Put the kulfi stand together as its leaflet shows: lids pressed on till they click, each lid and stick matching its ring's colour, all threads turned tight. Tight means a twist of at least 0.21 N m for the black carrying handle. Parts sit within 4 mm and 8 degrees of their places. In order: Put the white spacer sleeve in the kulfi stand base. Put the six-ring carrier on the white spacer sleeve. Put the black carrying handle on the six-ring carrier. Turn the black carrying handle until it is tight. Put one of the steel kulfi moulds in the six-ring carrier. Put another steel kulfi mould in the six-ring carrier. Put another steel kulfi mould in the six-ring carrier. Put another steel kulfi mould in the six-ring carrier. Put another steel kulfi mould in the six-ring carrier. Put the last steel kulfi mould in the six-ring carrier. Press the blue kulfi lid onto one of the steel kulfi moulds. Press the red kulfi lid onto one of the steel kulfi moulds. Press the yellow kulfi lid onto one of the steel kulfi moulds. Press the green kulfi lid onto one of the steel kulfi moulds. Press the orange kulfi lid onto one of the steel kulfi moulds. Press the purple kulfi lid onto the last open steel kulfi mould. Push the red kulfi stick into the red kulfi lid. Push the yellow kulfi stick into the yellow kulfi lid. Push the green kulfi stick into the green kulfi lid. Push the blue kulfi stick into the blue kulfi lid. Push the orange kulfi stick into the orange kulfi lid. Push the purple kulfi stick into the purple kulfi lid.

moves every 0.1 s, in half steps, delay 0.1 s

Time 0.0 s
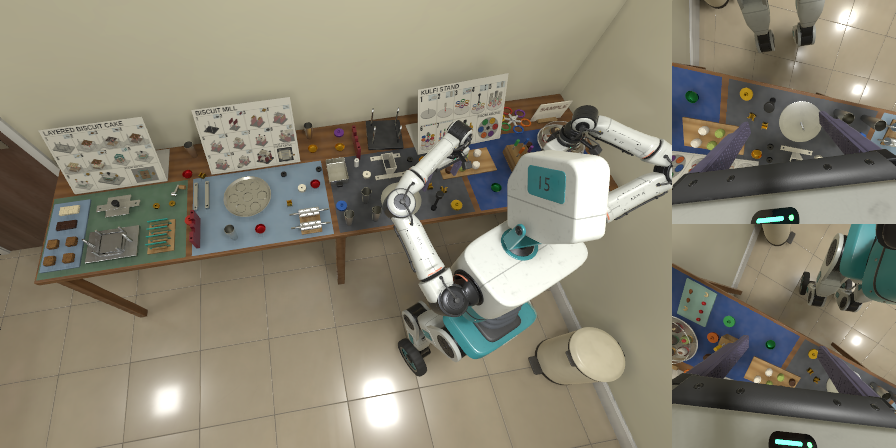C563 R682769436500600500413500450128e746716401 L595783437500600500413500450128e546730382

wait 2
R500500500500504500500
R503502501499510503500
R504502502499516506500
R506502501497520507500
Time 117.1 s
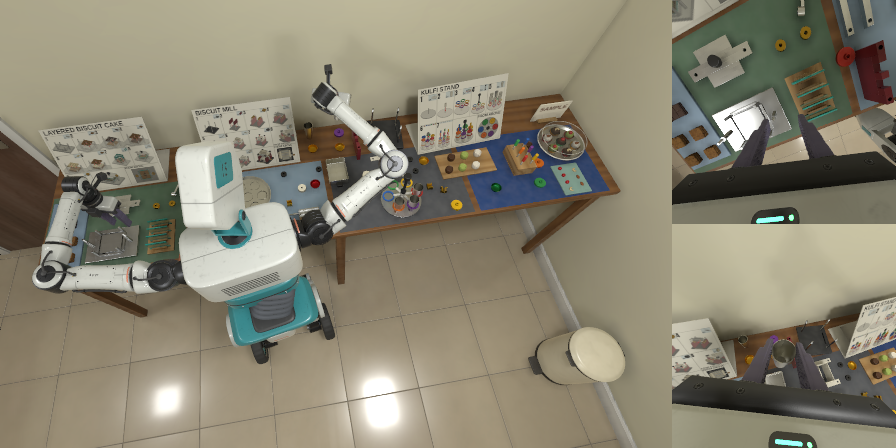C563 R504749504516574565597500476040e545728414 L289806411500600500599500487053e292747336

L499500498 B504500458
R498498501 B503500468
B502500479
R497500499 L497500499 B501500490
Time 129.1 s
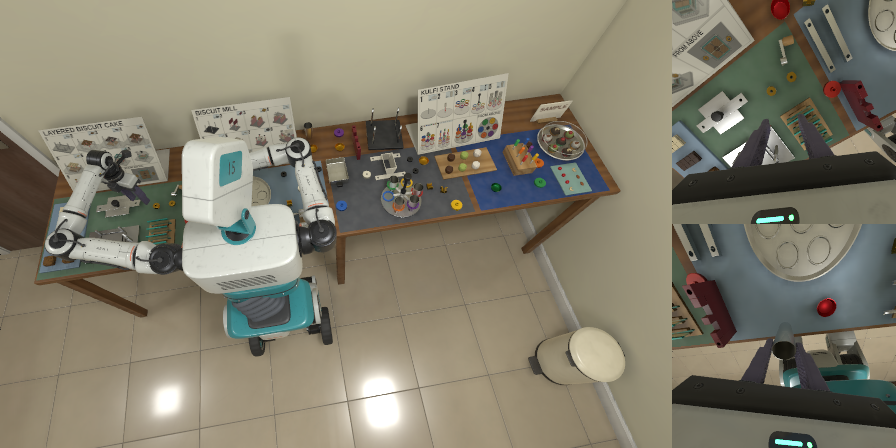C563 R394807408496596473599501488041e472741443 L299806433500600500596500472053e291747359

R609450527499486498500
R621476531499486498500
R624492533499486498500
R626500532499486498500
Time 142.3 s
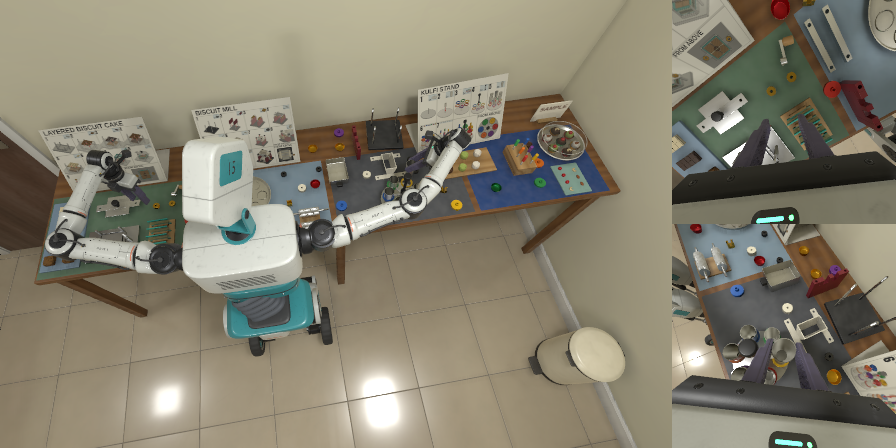C563 R572801468451585521539500592040e560752395 L300806433500600500596500472053e291747359

hold
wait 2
R501516502
R503532501
R503546501
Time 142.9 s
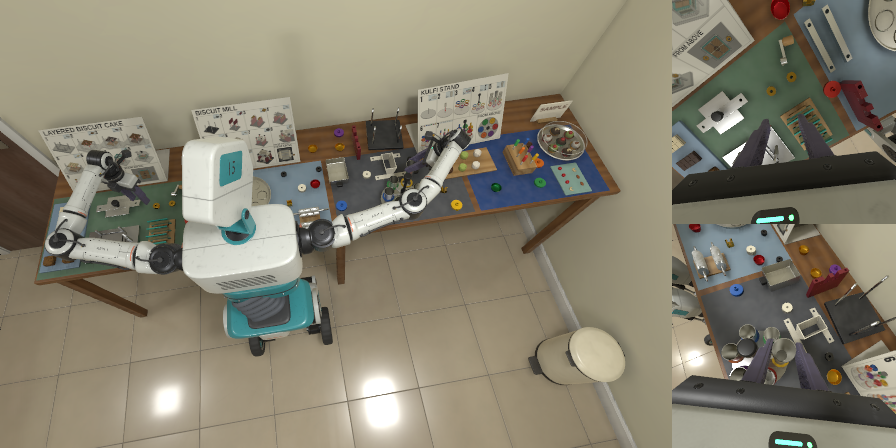C563 R573803468451585521539500592040e560753395 L300806433500600500596500472053e291747359

R503554501502500499500
R502558499
R502558499
R501556502
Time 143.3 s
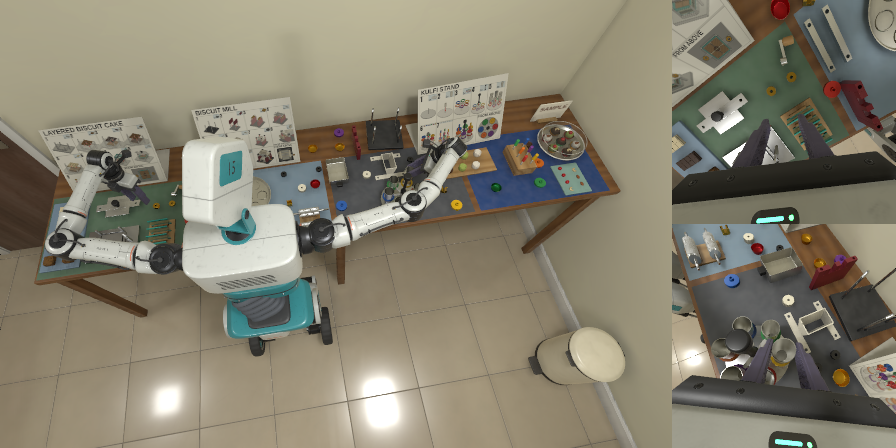C563 R573813468451585521539500592040e560755394 L300806433500600500596500472053e291747359

R500550500
R500536500e497500507 Le502500499
R500522500
hold
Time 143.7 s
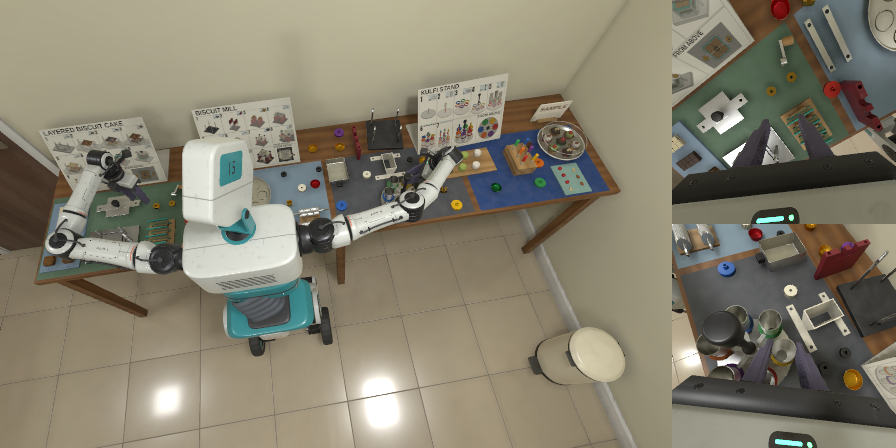C563 R573825468451585521539500592040e560756396 L300806433500600500596500472053e291747359

hold
R502502499
hold
R500502500500500500512
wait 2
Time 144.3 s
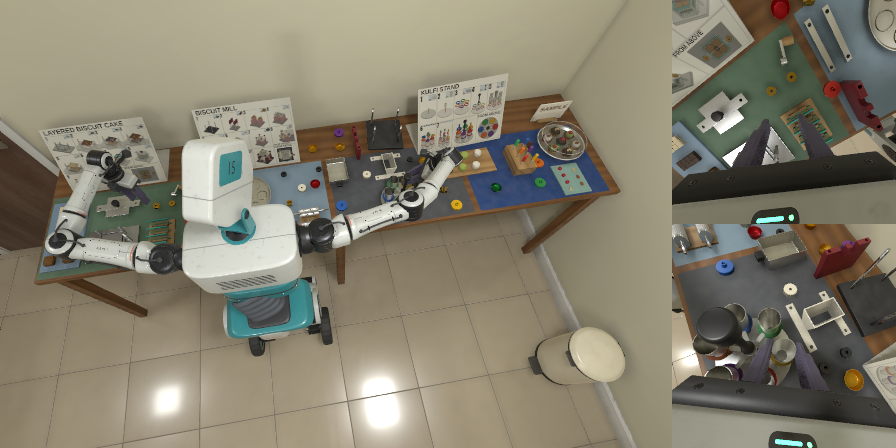C563 R573825468451585522539499592040e560756396 L300806433500600500596500472053e291747359

hold
hold
hold
R500496500
R500484500
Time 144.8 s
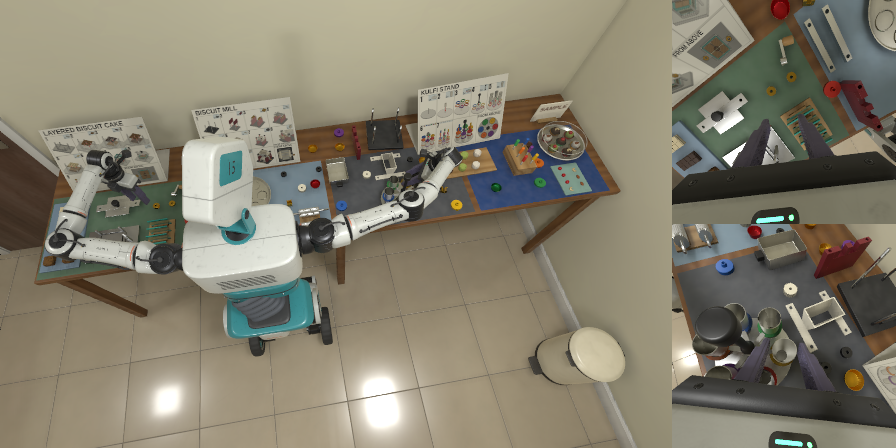C563 R573825468451585521539499592052e560756396 L300806433500600500596500472053e291747359

R500464500
R498434501499502498500
R490410506499504498482
R470402521496508493500
